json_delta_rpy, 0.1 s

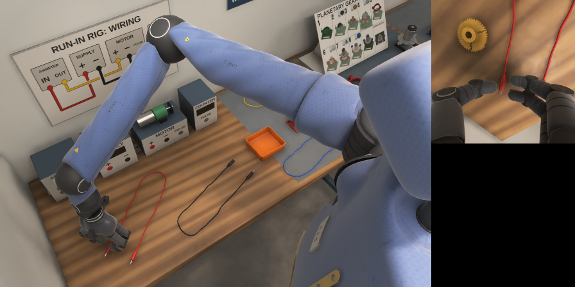R 743 -74 30, 0 6 -100, -99 -11 -1, 21, tips 0 -23 159, 15 21 160, -15 21 160. Base. Camera 241 258 1142, 21 -58 -79, -95 -30 -3

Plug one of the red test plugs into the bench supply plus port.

{"arm": {"position": {"x": -0.3, "y": -0.4, "z": -7.1}, "rotation": {"roll": 0.1, "pitch": -0.3, "yaw": 0.0}}}
